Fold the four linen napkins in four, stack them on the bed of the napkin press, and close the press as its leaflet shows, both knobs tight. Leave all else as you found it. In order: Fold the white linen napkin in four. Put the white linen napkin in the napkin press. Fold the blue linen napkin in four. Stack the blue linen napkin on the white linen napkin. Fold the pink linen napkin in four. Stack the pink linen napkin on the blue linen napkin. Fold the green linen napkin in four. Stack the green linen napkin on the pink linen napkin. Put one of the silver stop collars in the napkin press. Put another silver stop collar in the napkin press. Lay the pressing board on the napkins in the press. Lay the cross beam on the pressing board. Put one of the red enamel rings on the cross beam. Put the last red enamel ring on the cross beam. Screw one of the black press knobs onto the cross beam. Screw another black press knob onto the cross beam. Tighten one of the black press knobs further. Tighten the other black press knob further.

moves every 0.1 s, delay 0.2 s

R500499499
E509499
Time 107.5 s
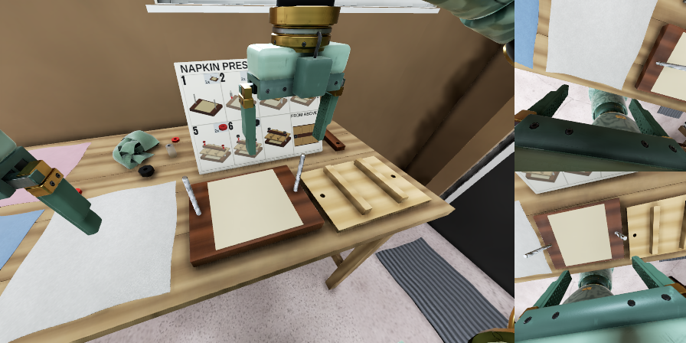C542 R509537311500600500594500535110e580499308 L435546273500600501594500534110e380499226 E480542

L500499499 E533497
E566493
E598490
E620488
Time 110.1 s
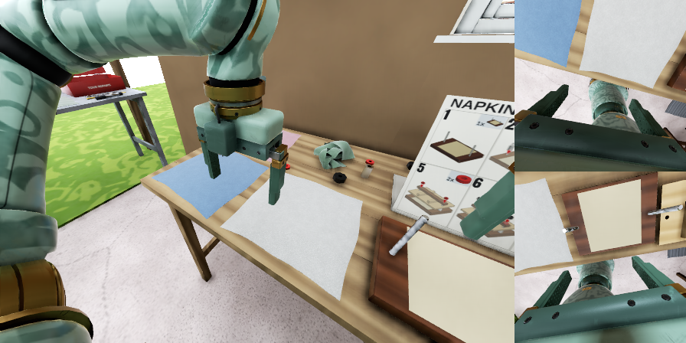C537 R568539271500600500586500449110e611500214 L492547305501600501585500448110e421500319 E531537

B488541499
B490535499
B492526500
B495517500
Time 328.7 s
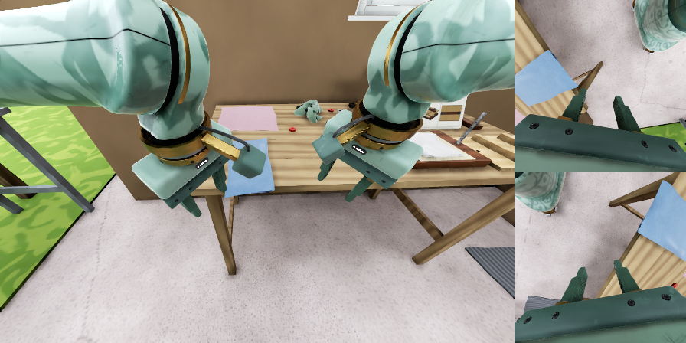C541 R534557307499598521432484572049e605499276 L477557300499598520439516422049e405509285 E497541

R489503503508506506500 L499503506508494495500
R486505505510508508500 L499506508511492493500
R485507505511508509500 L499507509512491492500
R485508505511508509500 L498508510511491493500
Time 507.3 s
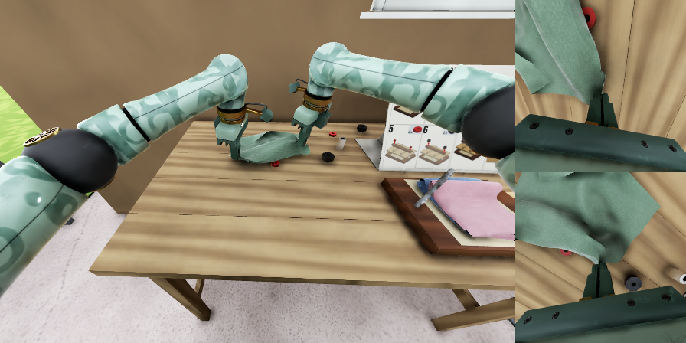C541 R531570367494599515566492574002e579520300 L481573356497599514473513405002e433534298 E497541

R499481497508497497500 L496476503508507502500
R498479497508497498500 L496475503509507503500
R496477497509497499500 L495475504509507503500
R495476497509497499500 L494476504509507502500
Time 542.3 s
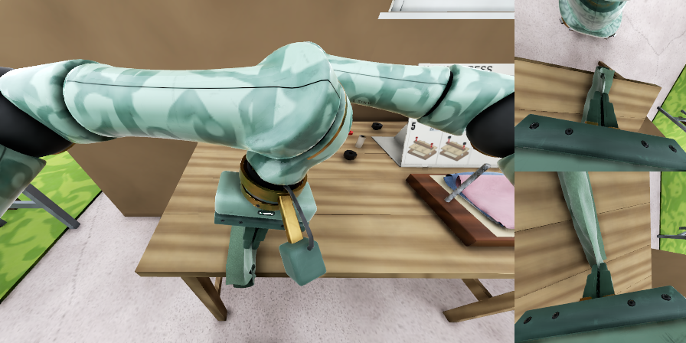C541 R497568336460592500408460500002e583524300 L498568284480598500402480499002e438518296 E497541

R518515499500500505500 L518515500500500506500e530508499
R518515499500500505500 L519514499500500506500e530509498
R519514500500500504500 L519514499500500506500
R519514499500500504500 L519514500501500506500
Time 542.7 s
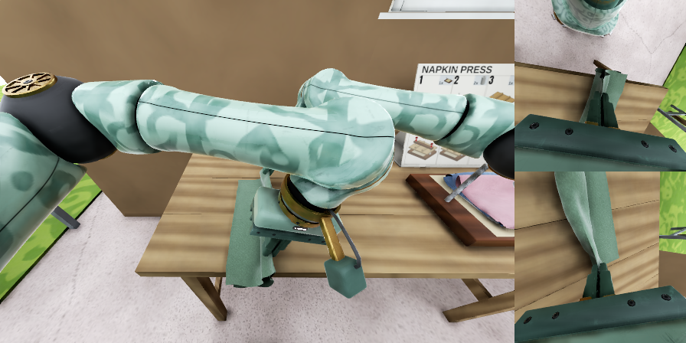C541 R505576336453588500412453500002e594532296 L506575285470596500404470499002e452521295 E497541

R519513499500500505500 L519513500501500505500
R519512499500500505500 L519512499500500505500
R516510499500500503500 L516510499500500505500
R511507499500500502500e510504493 L511507500
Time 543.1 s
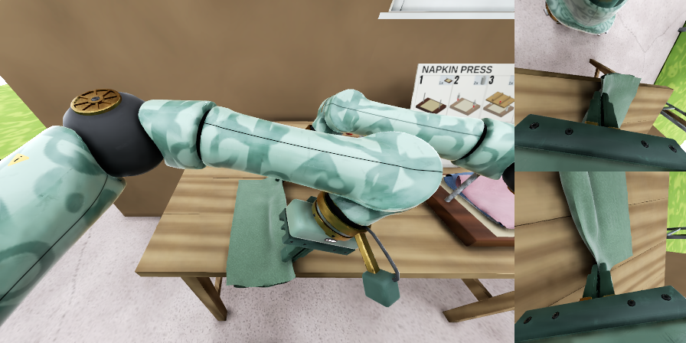C541 R513581336447585500415447500002e600537293 L513581285463593500407463499002e462523293 E497541

R505503499e505500497 L505503499500500501500
hold
hold
L500499500
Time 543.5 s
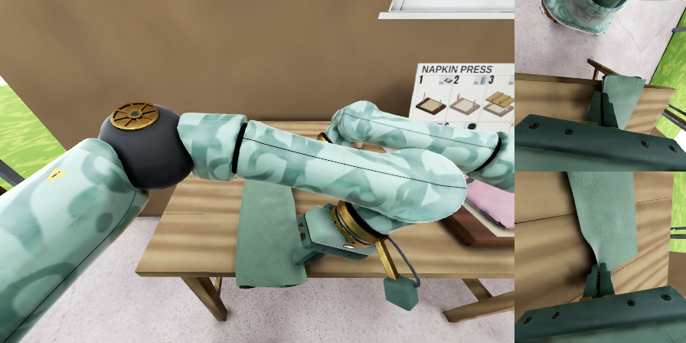C541 R518584336444583500417444500002e605539290 L518584285458591499409458499002e469524290 E497541

R500499500500500501505 L500499500501500500505
R500499500
R500499499500499500510 L501500499500500499510
R500498499 L501499499
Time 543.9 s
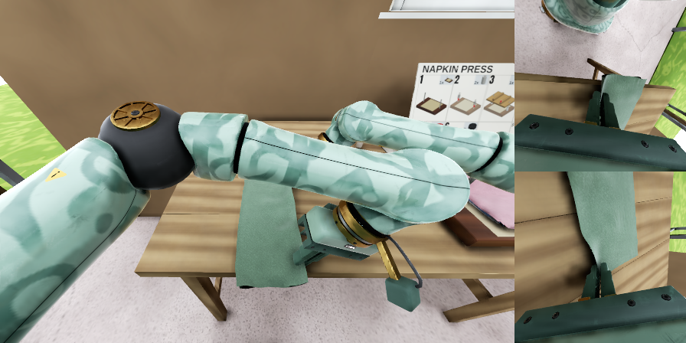C541 R518584336444583500417444500004e605539290 L518584285458591500409458499004e470524290 E497541

R500497500500500500509 L500498499500501498510
R501496500 L501497499500501498500
R503495499500499500505 L503496500500500497504
R509492499500499495500 L509492500500500492500
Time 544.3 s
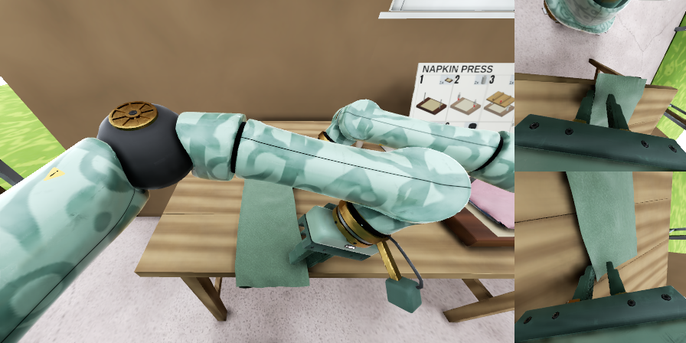C541 R518583336444583500417444500023e605539290 L519583284460592500408460500024e469524291 E497541

R515489500500500489503 L513488499500500486504
R515485499500502486500 L510485499501498485500
R513481497499504485503 L506482500501496486500
R511478495498505485500 L503479501501494488500
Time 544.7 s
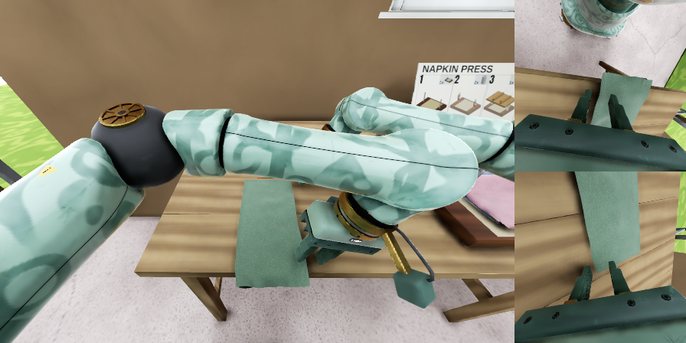C541 R524579336456590500410456500031e604533290 L523579284477597500403477498032e464526293 E497541

R509475494497507485500 L500477501501493490505
R507477493498508487500e488468500 L499479501501492491500
R506481492499508489504 L499482502501491492500e486498503
R506485491500510493500 L497486503502490495500e490494501
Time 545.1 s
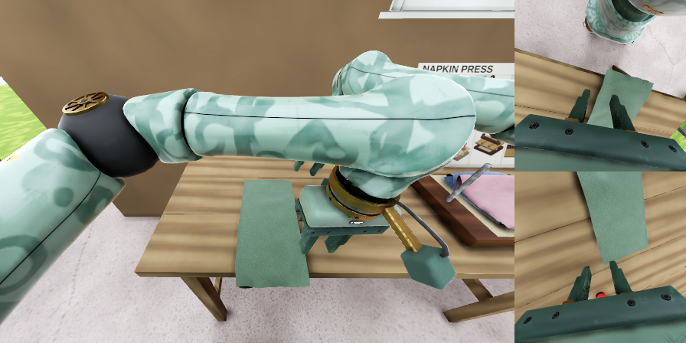C541 R528569334476597501404476511034e600520291 L524569285493600501401493487037e456523295 E497541

R505489490501512496500 L494489504503489498503e491488499
R505489489502512498500 L491489504504488498500
R505490489502512498503 L487490505504488498500
R505491488501512498500 L483491507504488499500
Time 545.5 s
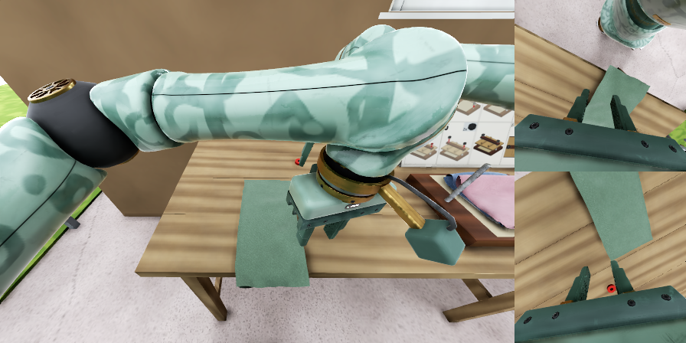C541 R530564331483599505405483525038e600514289 L522565287498600503404499473040e452521295 E497541

R505491487501512499500 L480491508503488499504
R504492486502512499500 L477491508503488498500
R504493486502512498504 L474492509504488498500
R504493485502512498500 L470493511504488499500
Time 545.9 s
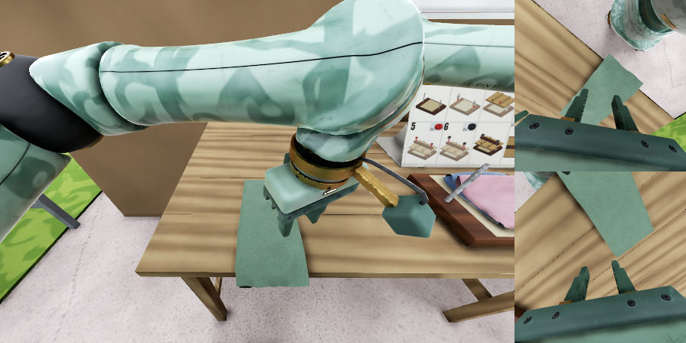C541 R533560325487599511412484544041e603508283 L513560291501600510412505454044e440514294 E497541

R504493484502512498500 L468493511503488499503
R503495482502513498500 L465494511503488498500e464498495
R503496482502513498504 L462495513504488498500
R503496482502512498500 L460497514503488499500
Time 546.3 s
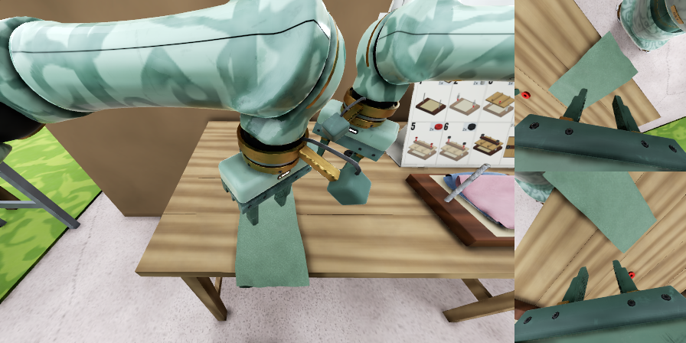C541 R534557318493598517422484560045e605503279 L498557296501599515422511438047e425511292 E497541

R503497481501511499500 L460497513503489499503
R501498484501509499500 L467498511503491499500
R501499488501507499500 L475499508502493500500
R501500494500504499500 L487500504
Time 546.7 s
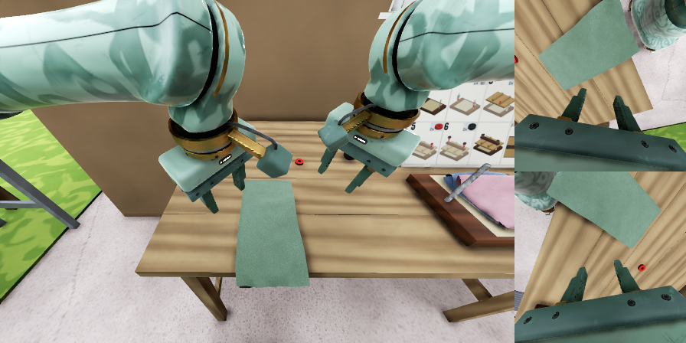C541 R536556310498598520433483572049e606498275 L482556302501598521434516427050e409512288 E497541

hold
hold
hold
R500499499 B499500500
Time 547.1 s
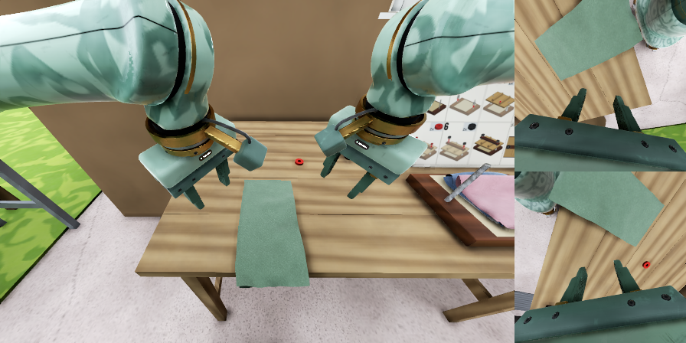C541 R536556309499598521435484575049e605497274 L478556303500598521436516425050e406512286 E497541

B493499500
B481498498
B467498497
B456497496
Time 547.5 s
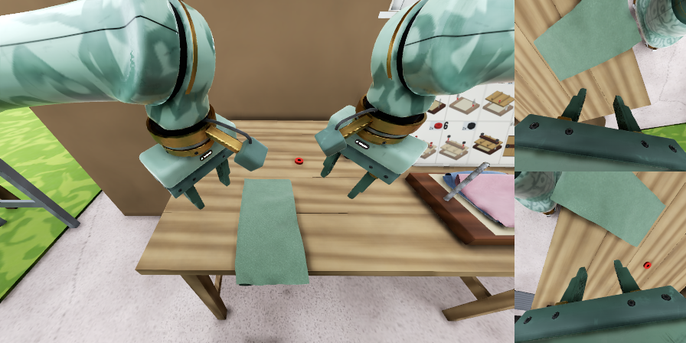C541 R536556308499598520435484574049e605497273 L478557303500598521436516425050e406512285 E497541

B447496495
L500499499 B443496494
B440495494
B442495495
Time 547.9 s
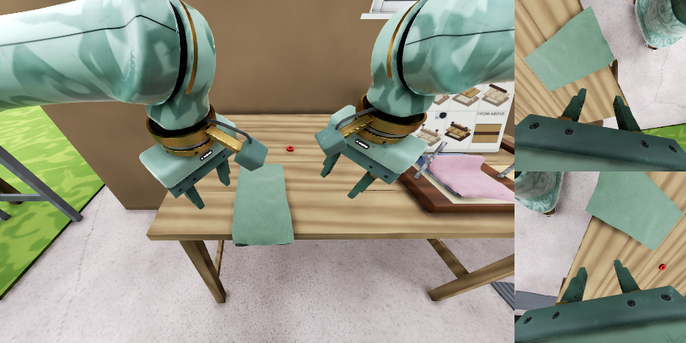C541 R536556309499598520435484574049e605497274 L478556303500598521436516425050e406512286 E497541

B448496495
B456497496
B466498497
B479498498
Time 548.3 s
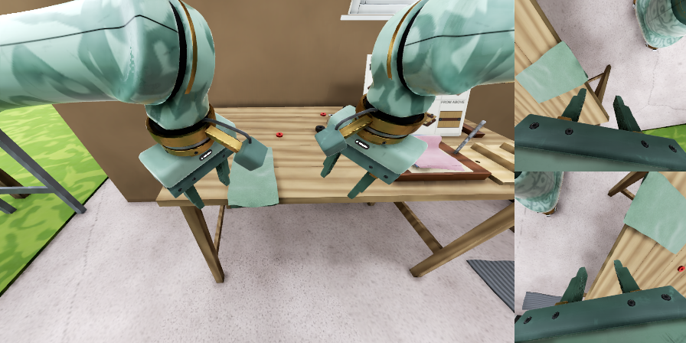C541 R536556309499598521435484574049e605497275 L478556303500598521436516425050e406512287 E497541

hold
hold
hold
hold
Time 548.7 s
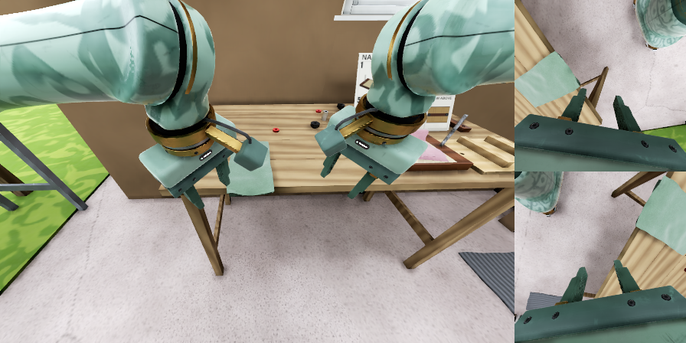C541 R536556309499598520435484574049e605497274 L478556303500598521436516425050e406512286 E497541

hold
hold
R499500500
R496500500502502502500 L500500501502498498500
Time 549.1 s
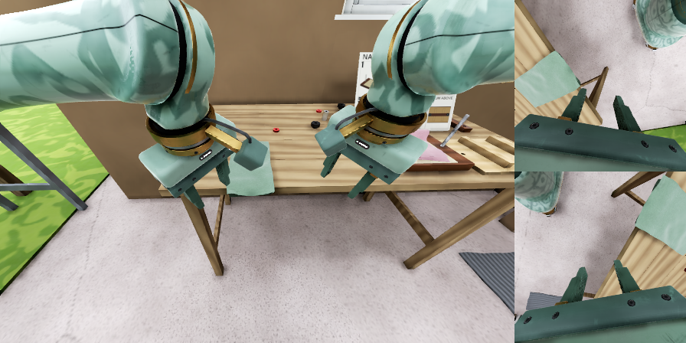C541 R536556309499598521435484574049e605497274 L478556303500598521436516425050e406512286 E497541

R493502501505504504503e501505503 L500501503505495496500
R488505503507506506500e501507505 L499504506507493494500
R485507505508508507500 L499507508509491493503
R484508506509509508500 L499508509510490492500
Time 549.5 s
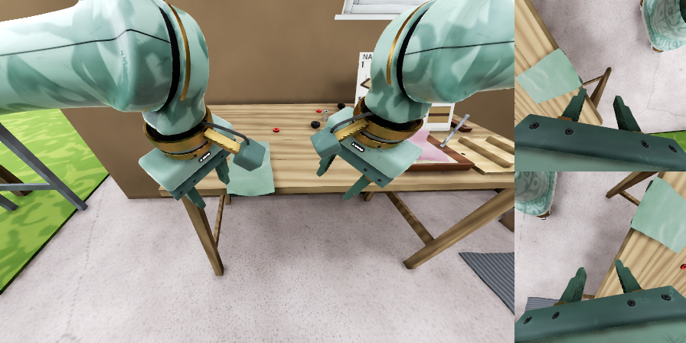C541 R533558310495596527441476577052e605499276 L478557305504596527442524422050e404514286 E497541

R485509506510509508500 L499508508510490492500
R486510506510509508500 L499510508510490492500
R486511507509509509503 L499512509509490492500
R486512507509509509500 L499512510509490492500
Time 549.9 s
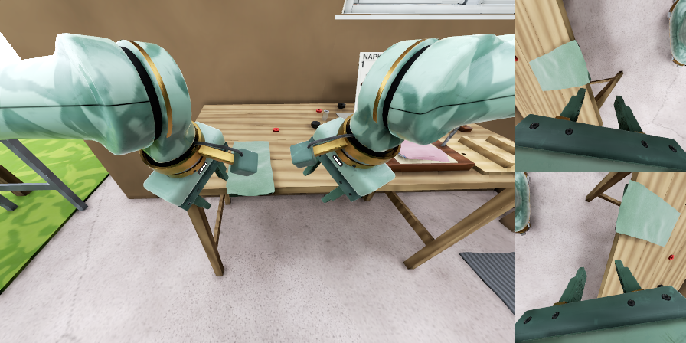C541 R526562313489590542456458579052e603499278 L478561309510590543458543420053e400519285 E497541

R486512507510509508500 L500512510510490492503
R487512508510509508500 L500513510510489492500
R487514509510509508500 L500514510510489492500
R488515509510509508500 L500514510510490492500
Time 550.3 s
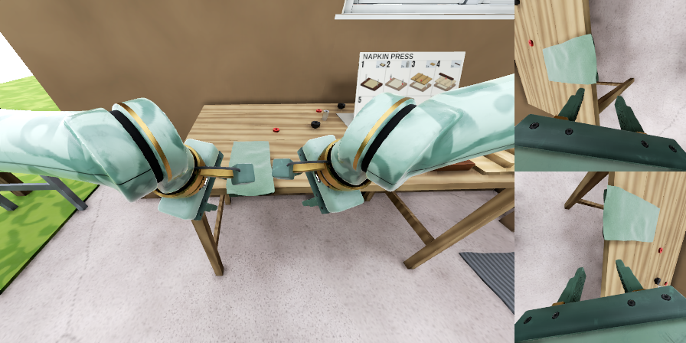C541 R520567316484581556473442577055e598501283 L477567314512581557478558422056e398525286 E497541

R488514509510509508503 L500514510510491492500
R488514508510508508500 L500515510510491493500
R489516509510507507500 L501516510511491494503
R489519510513504505500 L504520511513495496500
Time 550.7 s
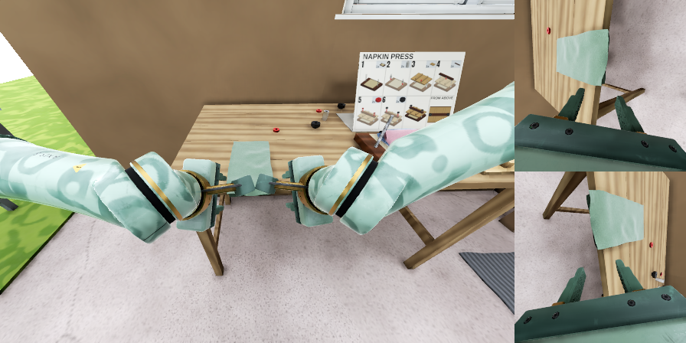C541 R514574320483570570491429569058e589505291 L477574319512570571497571430056e399533288 E497541

R489522510515502502500 L507523511515499499500
R489523510516501501500 L509524512516500501500
R490521512516500501500 L509521513517500501500
R493513516517499500500 L506514517517500501500
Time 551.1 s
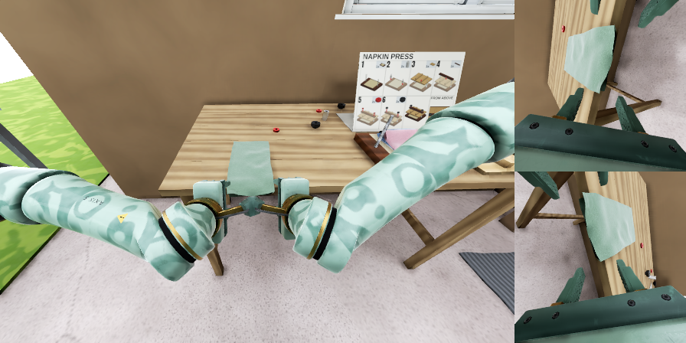C541 R509583324483555582498417555058e579513298 L480583323510555583503583445059e402542289 E497541

R496505520516499500500e492526506 L501506520516500501500
R497502519513500501500e502526504 L498502519513501500500
R498500516509500500500e506523502 L498500516509501500500
R500499509505500500500 L498499509505500501500
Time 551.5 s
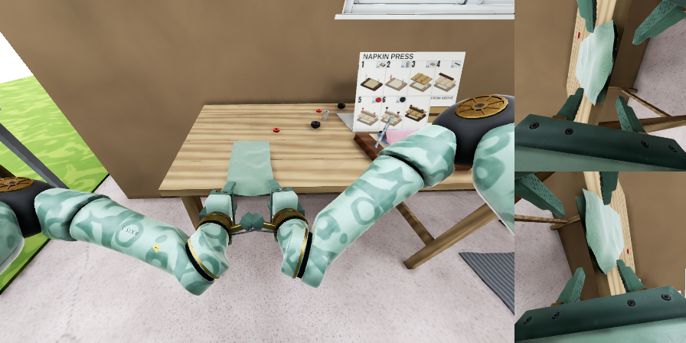C541 R506588332482533593499406533058e571526303 L481588331509533594502594467059e407552290 E497541

hold
L500499499500500500500
hold
L500500500
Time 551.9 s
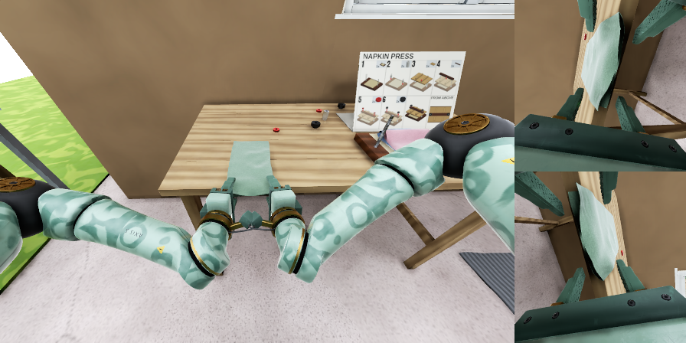C541 R506588336482527595499404527058e573532303 L481588335510527596501596473059e406552290 E497541

hold
R500498499 L500498499
R500496499 L500495499
R500493499500500500497 L500492499500500500497
R500491499 L501490499
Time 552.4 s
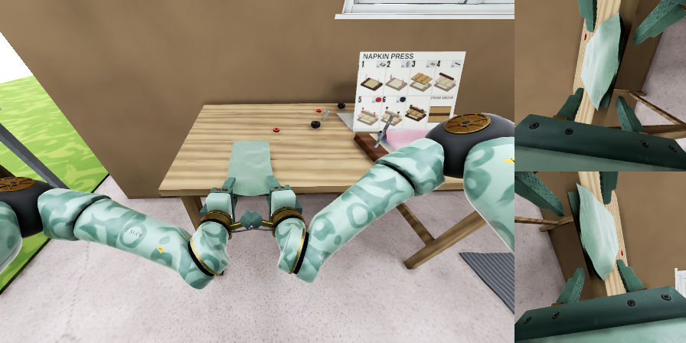C541 R506587335482527595499404527058e573532303 L481587335510527596501596473059e406552290 E497541

R500492500500500500495 L501491499500500500495
R500494500 L500495499
R500497499500500500490 L500498499500500500490
R500500498
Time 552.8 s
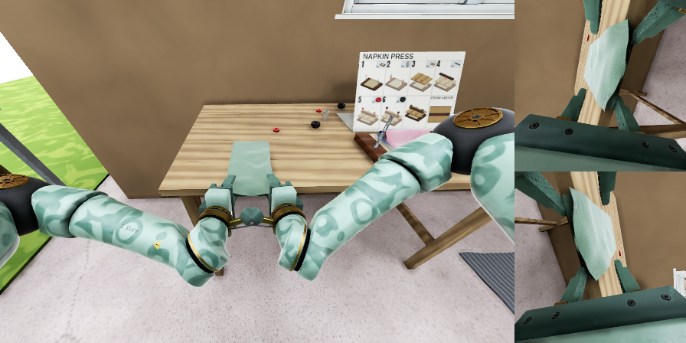C541 R506584335482527594499404528050e574530303 L481584334510527596501596472051e406550290 E497541

R500501498500500500491 L500500499500500500491
hold
R500501499500500500490 L500501499500500500490
R500501498 L500501498
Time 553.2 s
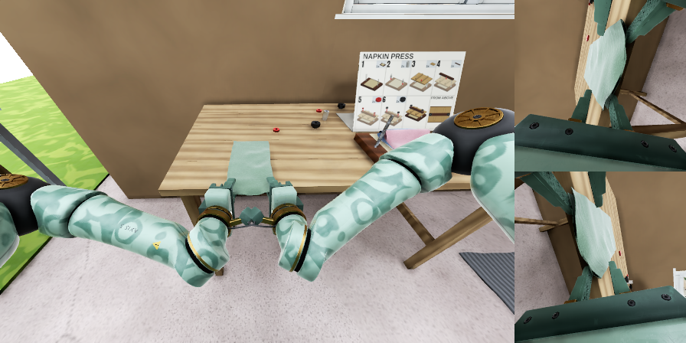C541 R506584335482527594499404528031e574530303 L481584334510528596501596472032e406551290 E497541

R500502498500500500489 L500502498500500500489e502499500
R500503498 L500503499
R500503499500500500495 L500503499500500500489
R500502499500500500495 L500503499
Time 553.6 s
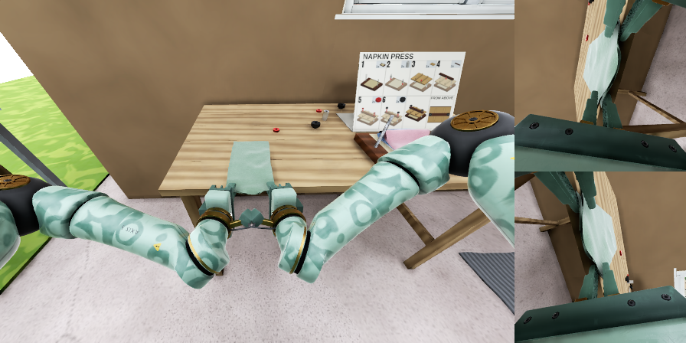C541 R506586335482528594499404528010e574532303 L481586334510527596501596472011e406551291 E497541

R500501499 L500502499
hold
hold
hold
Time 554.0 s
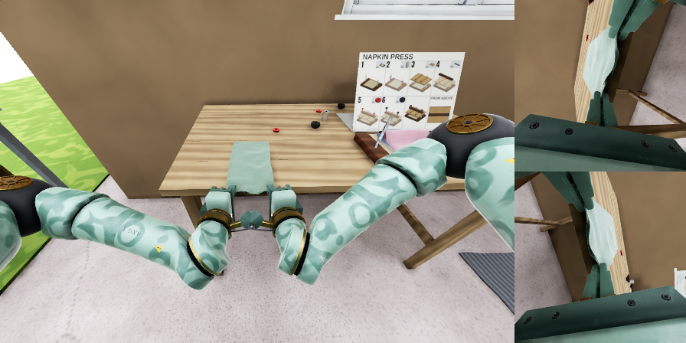C541 R506587334482527594499404528003e574532303 L481586334510527596501596473002e406551290 E497541

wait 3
R499493502497500500500 L500495500496500500500
R499485504494501499500 L499488502492500500500
R500477505491501499500e506466493 L499478503490499499500
R500470505488500500500 L499471503488499499500
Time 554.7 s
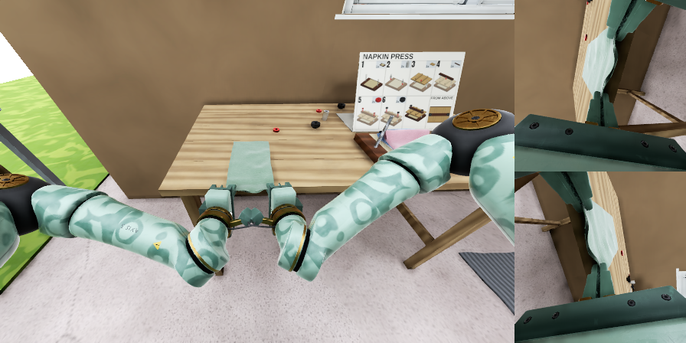C541 R506584335483532593498405532002e574528303 L481584334510532594501595467002e405548290 E497541

R499467502487499500500 L500468501487500500500
R500468499487500499500 L501468500487500500500e496465499
R500467499488500499500 L500467500488500499500e497465497
R500466499488500500500 L500466499488500499500
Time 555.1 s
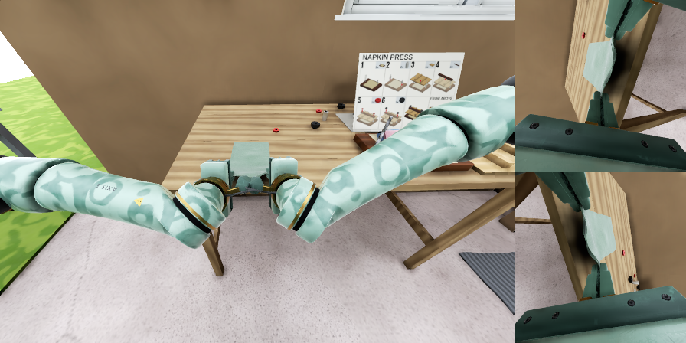C541 R506570337483549585497413549002e580512297 L481571336509550586502587450002e403535290 E497541

R500466499488500500500 L500467498488499500500
R500467498488499500500 L500467498488499500500
R500467498488499500500 L501467498488500499500
R500468498488500500500 L501468498488500499500
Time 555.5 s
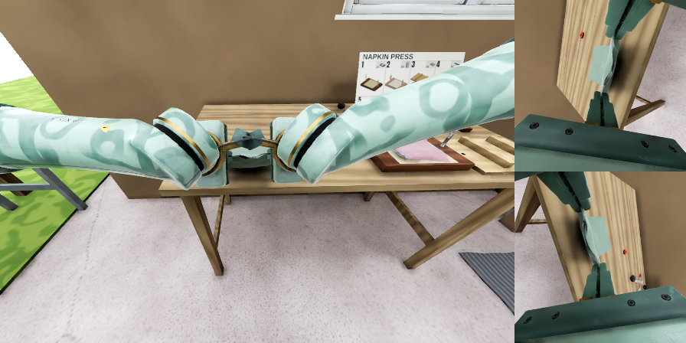C541 R506555336483564575497424565002e585501290 L481556335509564576504576435002e403521288 E497541

R500468497490500500500 L500468497489500499500
R500468496492500500500 L500468496491500500500
R500467494492500499500 L501467494492500500500
R500468492493500499500 L501467492493500500500
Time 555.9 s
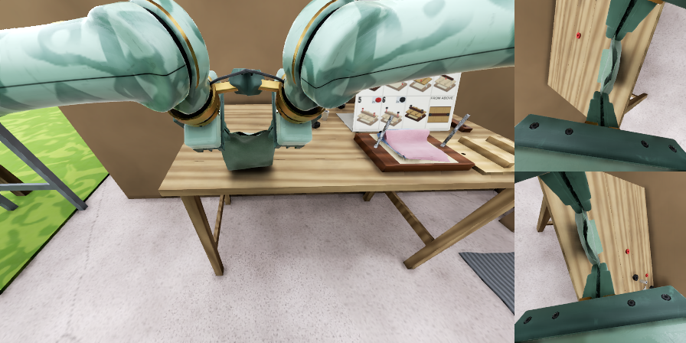C541 R506541335483575564496435576002e586494285 L481541334510576564504564423002e405511285 E497541

R500468489493500500500 L500467489494500499500
R500468487493500500500 L500468487494500499500
R500468485494500500500e496494496 L501469486493500500500
R500469484494500499500e496498500 L501469485493499500500
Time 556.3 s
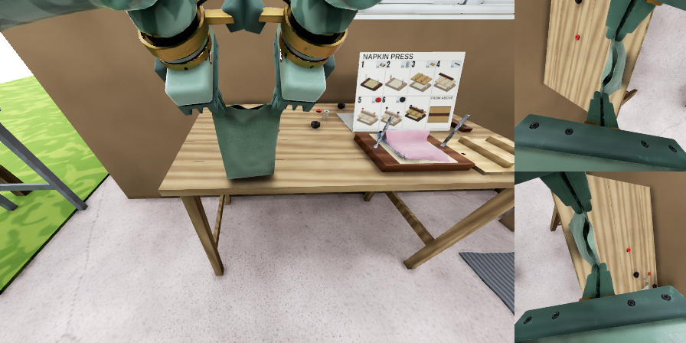C541 R506527331483582555496444583002e585488281 L481527330511582556505556417002e407501281 E497541

R501472483493500499500e494496499 L501471483493499500500
R501473482493500500500e494496499 L500473482493500500500
R501476480494500500500e494497500 L500476481494500500500
R501479479495501500500e494495498 L501478480495500500500
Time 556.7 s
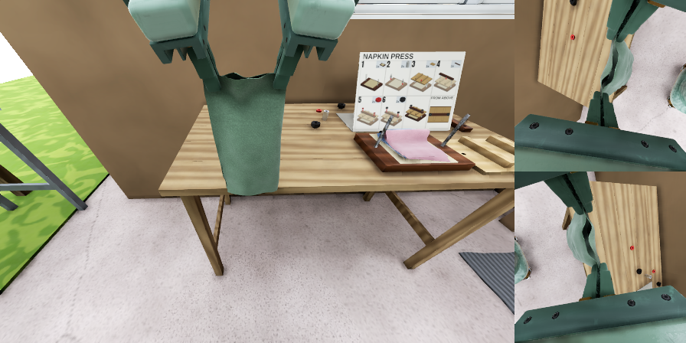C541 R506514323483587546495453588002e583486280 L481514322511588547505547412002e410492276 E497541

R500480476495501499500e495494496 L502479476495500499500
R500482474495500499500e495494496 L501482473495500499500
R501486477496500500500e497496497 L500486477496500500500
R501491483497500500500e499497497 L501491484496500500500e502494495
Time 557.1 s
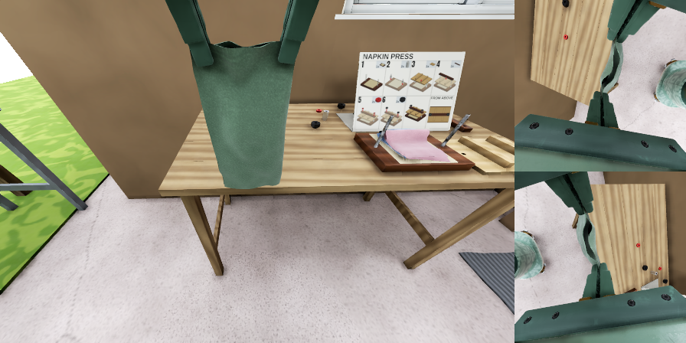C541 R506505313484591539495460591002e580484279 L482505312512591540505540408002e412485270 E497541

R500496491 L501496492e502499500
L500498497e501500501
hold
hold
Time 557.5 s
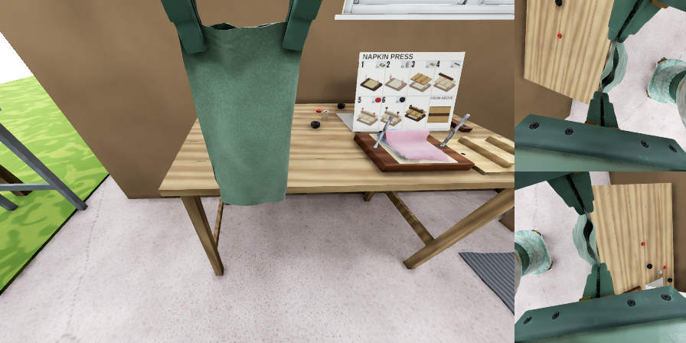C541 R507503309484592537495462592002e580483278 L482503308512592537505536407002e412483269 E497541

hold
hold
hold
hold
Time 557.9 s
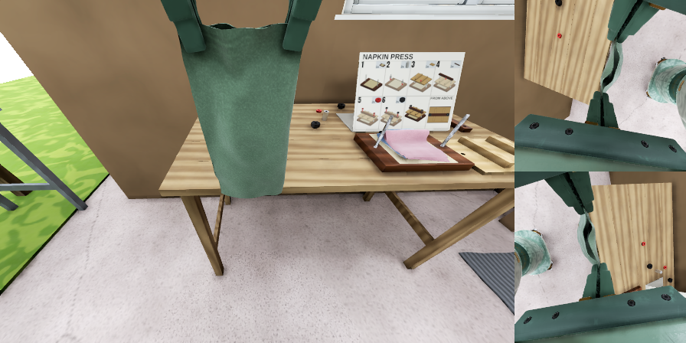C541 R507503309484592537495462592002e580483278 L482503308512592537505536407002e412483269 E497541

hold
hold
hold
hold
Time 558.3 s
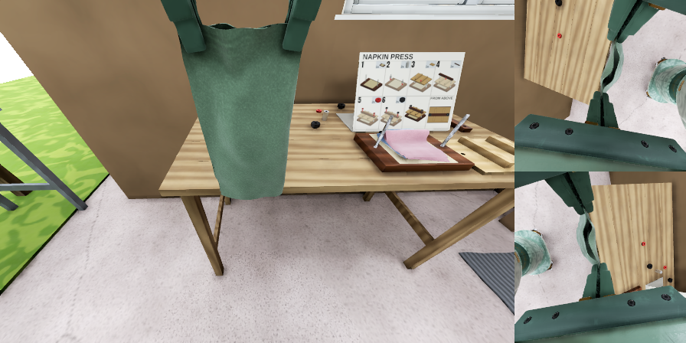C541 R507503309484592537495462592002e580483278 L482503308512592537505536407002e412483269 E497541

hold
B500499500
B502494500
B504487500
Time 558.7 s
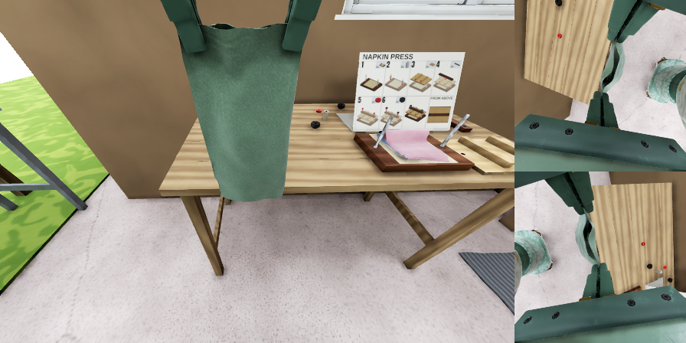C541 R507503309484592537495462592002e580483278 L482503308512592537505536407002e412483269 E497541

B505480500
B507473500
B509466501
R502500500 L501500500 B511461501
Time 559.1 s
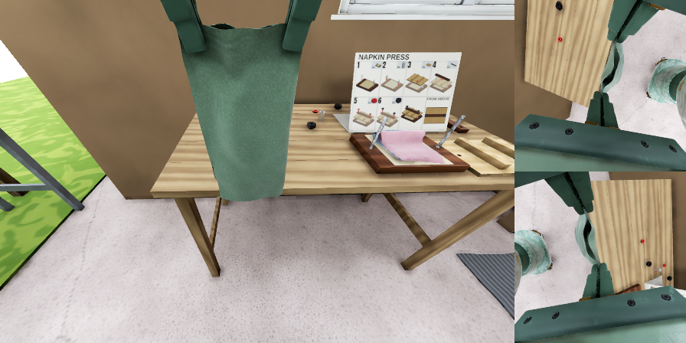C541 R507503309485592537495462592002e580483278 L482503308512592537505536407002e413483269 E497541

B513455500
B514450500
B515446501
B516441501
